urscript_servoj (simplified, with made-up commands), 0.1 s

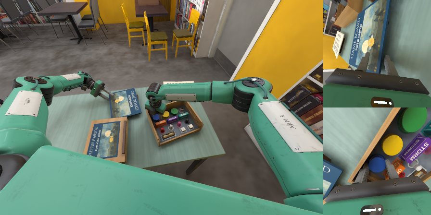R joints 83 -2 -106 81 -95 73 -84, 520 139 42, 1 0 -100, -19 -98 0, 46. L joints 75 50 -119 36 -14 91 -15, 614 504 37, -9 -81 -58, -35 57 -75, 41. Torso joints 657. Base. Camera 130 20 642, 61 13 -78, 22 -98 0
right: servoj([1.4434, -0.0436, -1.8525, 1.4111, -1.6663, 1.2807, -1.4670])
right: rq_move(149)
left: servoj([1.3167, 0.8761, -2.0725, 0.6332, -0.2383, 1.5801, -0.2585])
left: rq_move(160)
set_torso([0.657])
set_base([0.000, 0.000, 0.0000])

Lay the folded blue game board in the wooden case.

right: servoj([1.4318, -0.0478, -1.8602, 1.3979, -1.6728, 1.2724, -1.4723])
right: rq_move(160)
left: servoj([1.3149, 0.8637, -2.0684, 0.6304, -0.2374, 1.5734, -0.2498])
set_base([0.000, 0.000, -0.0001])
